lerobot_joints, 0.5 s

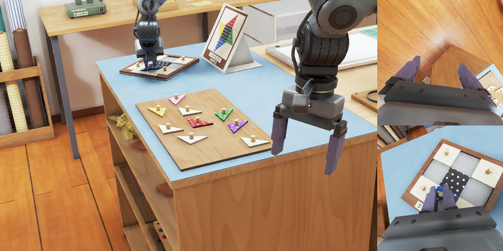R joints 32 45 -58 48 -48 -57 -8, 402 -623 36, -12 -65 -75, -98 18 0, 18. L joints 16 73 -35 102 -67 -21 -42, 387 455 179, 13 -2 -99, 55 -83 9, 94. Torso joints 666. Base. Camera 815 1188 653, -26 -86 -43, -95 32 -7
{"right_j1.pos": 31.8, "right_j2.pos": 45.4, "right_j3.pos": -58.0, "right_j4.pos": 47.9, "right_j5.pos": -47.8, "right_j6.pos": -57.5, "right_j7.pos": -7.6, "right_grip.pos": 20, "left_j1.pos": 15.5, "left_j2.pos": 72.5, "left_j3.pos": -35.5, "left_j4.pos": 101.7, "left_j5.pos": -66.7, "left_j6.pos": -20.9, "left_j7.pos": -42.1, "left_grip.pos": 100, "t1.pos": 665.9, "forward.pos": 0.0, "left.pos": 0.0, "turn_left.pos": 0.0}

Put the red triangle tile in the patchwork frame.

{"right_j1.pos": 31.1, "right_j2.pos": 47.4, "right_j3.pos": -55.9, "right_j4.pos": 52.1, "right_j5.pos": -51.9, "right_j6.pos": -59.4, "right_j7.pos": -4.8, "right_grip.pos": 20, "left_j1.pos": 15.5, "left_j2.pos": 72.5, "left_j3.pos": -35.5, "left_j4.pos": 101.7, "left_j5.pos": -66.7, "left_j6.pos": -21.0, "left_j7.pos": -42.1, "left_grip.pos": 100, "t1.pos": 666.1, "forward.pos": -0.1, "left.pos": -0.1, "turn_left.pos": 0.0}
